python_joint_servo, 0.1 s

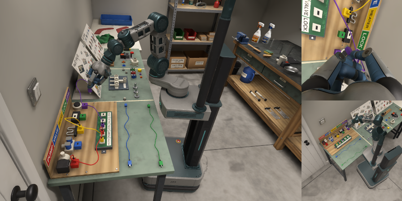R joints 27 -61 -1 120 3 24 48, 595 167 221, 52 30 -80, 84 -34 42, 0, tips 0 21 128, 8 0 156, 0 -19 96, -9 0 156. Torso joints 585. Base. Camera 292 1101 834, -4 -80 -59, -100 -1 8
arm.servo_j([0.475, -1.067, -0.010, 2.091, 0.047, 0.420, 0.831])
arm.gripper.move(0.000)
arm.move_thumb(0.000, 0.021, 0.128)
arm.move_index(0.008, 0.000, 0.156)
arm.move_middle(0.000, -0.019, 0.096)
arm.move_ring(-0.009, 0.000, 0.156)
torso.move(0.585)
base.move(0.000, 0.000, 0.000)

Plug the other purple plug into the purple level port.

arm.servo_j([0.526, -1.061, 0.093, 2.061, 0.103, 0.315, 0.594])
arm.move_thumb(0.000, 0.028, 0.122)
arm.move_index(-0.010, 0.000, 0.144)
arm.move_middle(0.000, -0.023, 0.099)
arm.move_ring(0.010, 0.000, 0.144)
